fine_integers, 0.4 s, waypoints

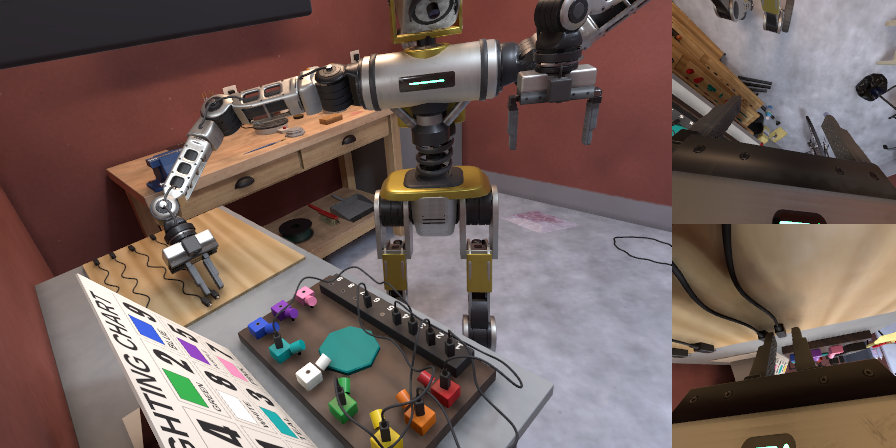R 422 -466 31, 41 57 -71, -81 58 0, 22. L 262 219 260, 0 0 -100, 0 100 0, 110. Base. Camera 1038 44 524, -84 -27 -47, -23 96 -15
42198,-46559,3085,-10958,21399,4532,2175,26179,21870,26002,1,31415,-2,11000,0,0,0

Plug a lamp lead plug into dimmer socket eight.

42201,-46550,2590,-10964,21414,4530,2175,26226,21864,26015,0,31417,0,11000,-2,-1,-6
